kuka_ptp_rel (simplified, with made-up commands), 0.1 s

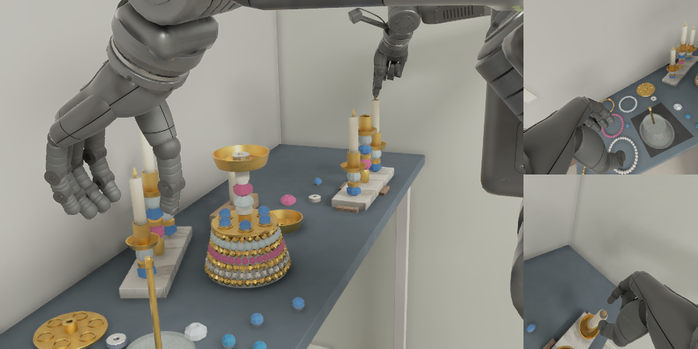R joints 42 98 -49 105 56 -70 97, 377 -609 229, 20 5 -98, 27 -96 0, 18, tips 15 23 124, 15 68 125, 7 44 65, -10 42 58, -22 40 52. L joints 48 116 -43 120 113 -50 13, 327 433 337, 0 -20 -98, -100 0 -1, 47, tips 15 -16 124, 21 -78 126, 4 -78 125, -12 -78 122, -27 -80 109. Torso joints 363. Base. Camera 13 841 518, 40 -86 -32, -91 -41 -5

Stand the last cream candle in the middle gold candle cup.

R: PTP_REL {A1 0.59, A2 -2.56, A3 1.80, A4 0.38, A5 -0.95, A6 -2.66, A7 -0.95}
R: GRIP(27.7)
R: SET_middle({middle_x 0.0, middle_y 0.0, middle_z 2.5})
R: SET_ring({ring_x 0.1, ring_y -0.3, ring_z 1.8})
R: SET_little({little_x -0.2, little_y -0.3, little_z 1.4})
L: PTP_REL {A1 -0.10, A2 -0.11, A3 0.09, A4 -0.07, A5 -0.07, A6 -0.04, A7 0.06}
L: GRIP(47.7)
